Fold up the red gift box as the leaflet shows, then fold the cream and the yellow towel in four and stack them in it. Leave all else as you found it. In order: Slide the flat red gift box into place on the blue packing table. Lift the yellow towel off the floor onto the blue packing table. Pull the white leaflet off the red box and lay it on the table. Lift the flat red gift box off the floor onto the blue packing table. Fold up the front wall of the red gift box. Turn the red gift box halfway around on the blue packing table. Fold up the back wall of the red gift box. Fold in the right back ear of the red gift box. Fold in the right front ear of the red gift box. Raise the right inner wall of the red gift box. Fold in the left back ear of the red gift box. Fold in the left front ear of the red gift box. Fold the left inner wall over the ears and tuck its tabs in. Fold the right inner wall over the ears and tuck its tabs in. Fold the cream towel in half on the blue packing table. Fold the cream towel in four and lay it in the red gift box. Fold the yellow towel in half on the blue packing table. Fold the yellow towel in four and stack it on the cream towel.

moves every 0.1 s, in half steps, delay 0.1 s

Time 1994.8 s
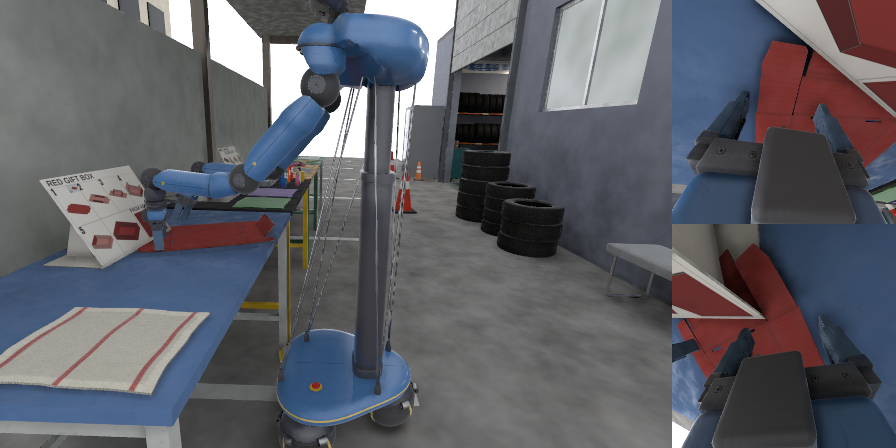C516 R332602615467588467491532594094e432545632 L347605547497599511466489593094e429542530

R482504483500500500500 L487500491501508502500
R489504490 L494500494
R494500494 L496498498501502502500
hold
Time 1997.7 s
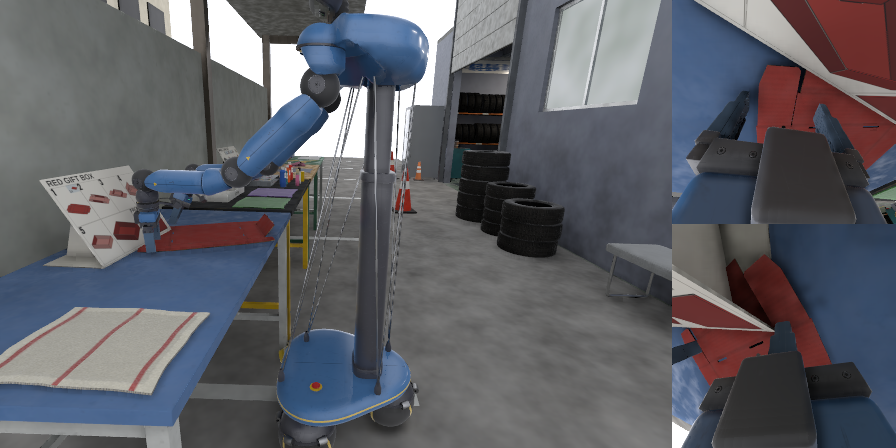C516 R328604610467588467491532594000e427541630 L341606546496599512470487594094e422536529

R499504491 L488508503
R500504493 L490508504
R498502494 L497508502
R500502496 L499506503
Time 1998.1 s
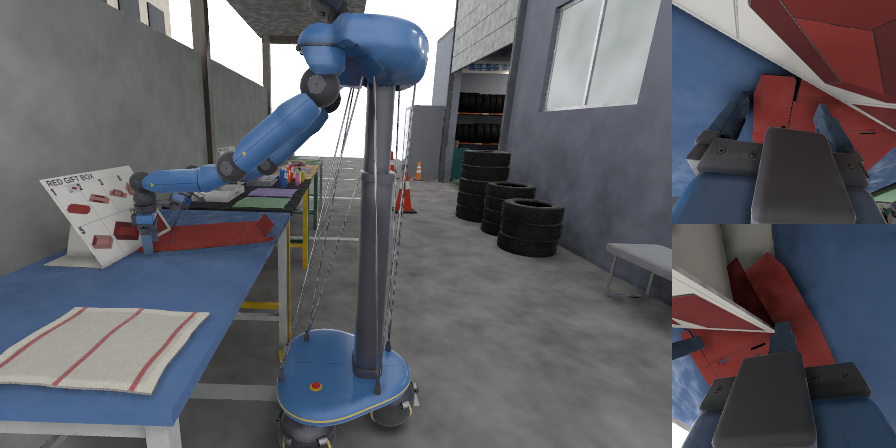C516 R328605608467588467491532594000e426540629 L339608546496599512469488594094e419533530

R501500497 L501506502
hold
hold
hold
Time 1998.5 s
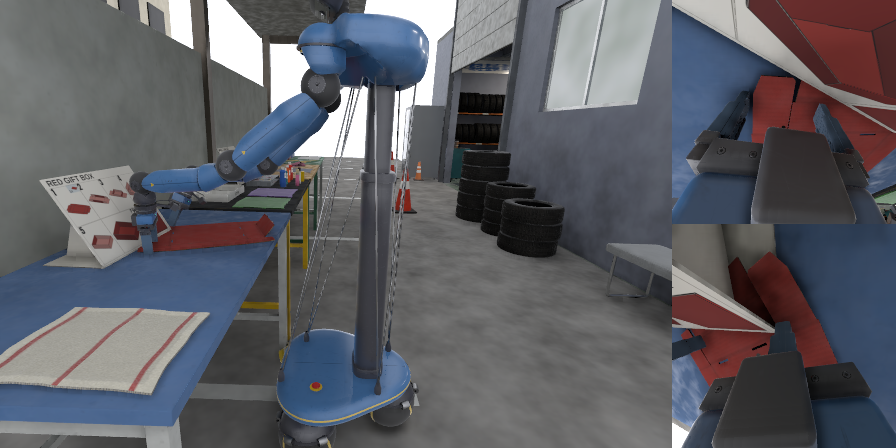C516 R328605608467588467491532594000e426540629 L339608546496599511469488594094e419532530

R500500496
R501500490
R502500489
R502500489
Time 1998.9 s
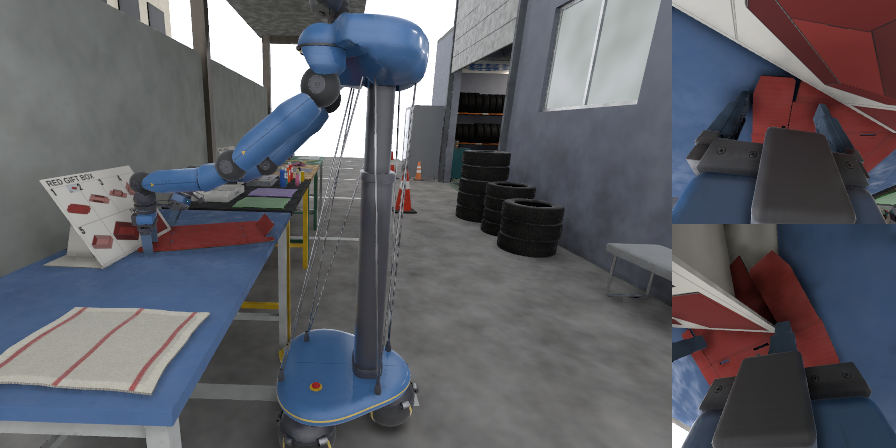C516 R329605607467588467491532594000e427540628 L339608546496599511469488594094e419532530

R501500487
R501500490
R501500490
hold
